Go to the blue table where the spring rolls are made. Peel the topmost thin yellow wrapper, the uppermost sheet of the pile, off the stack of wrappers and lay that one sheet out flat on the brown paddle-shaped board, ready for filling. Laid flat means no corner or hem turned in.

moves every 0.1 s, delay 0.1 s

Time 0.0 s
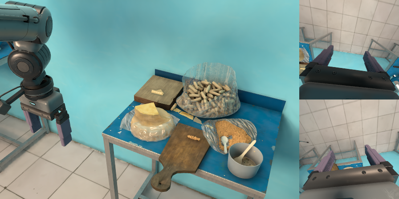C535 R437622381500600500411500547094e436523314 L355607461500600500411500546094e284584415

hold
B501497503
B505489510
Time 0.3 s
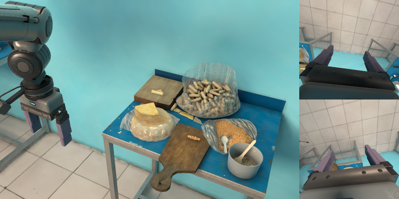C535 R437622381500600500411500546094e436523315 L355608461500600500411500546094e284584415

B511478519
B516468528
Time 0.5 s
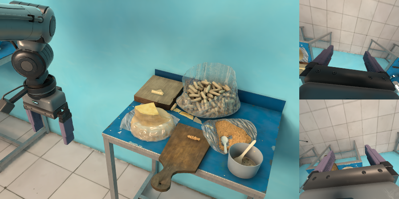C535 R440622385500600500410500544094e442523318 L356608463500600500410500544094e287584414

B521460536
B525453543
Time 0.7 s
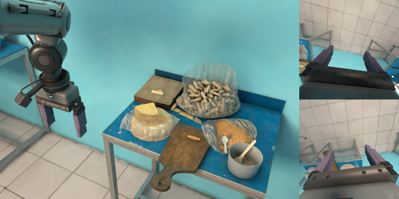C535 R448622393500600500408500539094e453523326 L360608466500600500408500539094e293584414

B527448548
B529445550
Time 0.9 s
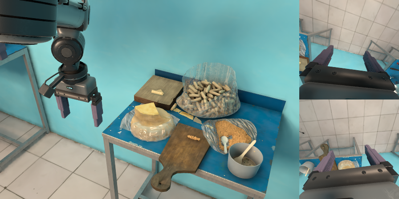C535 R458622404500600500405500532094e468523338 L364607471500600500405500532094e301584413

B530445551
B529446550
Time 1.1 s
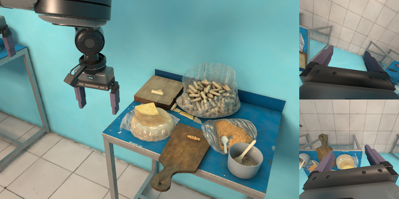C535 R467622417500600500403500524094e482523352 L369608476500600500403500524094e310584414

B527449547
B524454542
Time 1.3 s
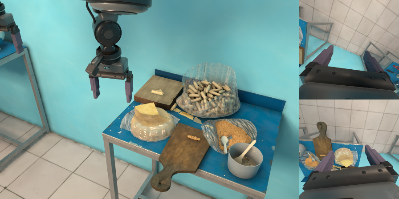C535 R475622430500600500401500517094e495523366 L373607481500600500401500517094e319584415

B520461536
B515470528
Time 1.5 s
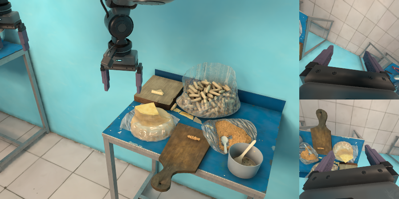C535 R481621441500600500401500511094e504523378 L375607485500600500401500511094e325584416

B510479519
B505490509
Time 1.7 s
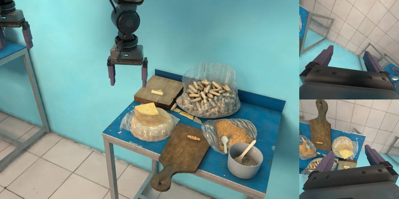C535 R483621446500600500400500508094e508523384 L376607488500600500400500508094e329584417

hold
hold
